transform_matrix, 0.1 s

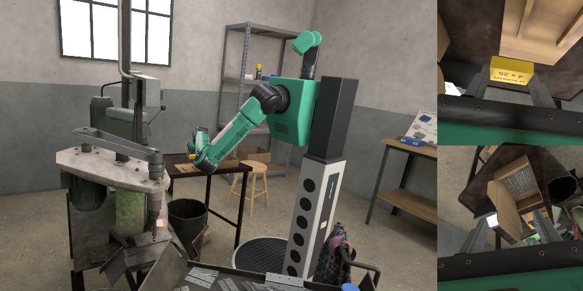R 579 -131 474, 18 37 -91, -90 44 1, 71. L 659 228 272, 52 -7 -85, 13 99 -1, 59. Base. Camera -765 1164 836, 75 -60 -27, -60 -79 9
right matrix: -0.403 -0.898 0.176 0.579 -0.816 0.440 0.375 -0.131 -0.414 0.007 -0.910 0.474; gripper: 0.071
left matrix: -0.843 0.125 0.523 0.659 0.102 0.992 -0.074 0.228 -0.529 -0.009 -0.849 0.272; gripper: 0.059
base: 0.000 0.000 0.000

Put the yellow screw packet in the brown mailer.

right matrix: -0.309 -0.942 0.132 0.609 -0.856 0.336 0.392 -0.104 -0.414 0.008 -0.910 0.465; gripper: 0.057
left matrix: -0.846 0.143 0.514 0.631 0.117 0.990 -0.082 0.176 -0.520 -0.009 -0.854 0.289; gripper: 0.054
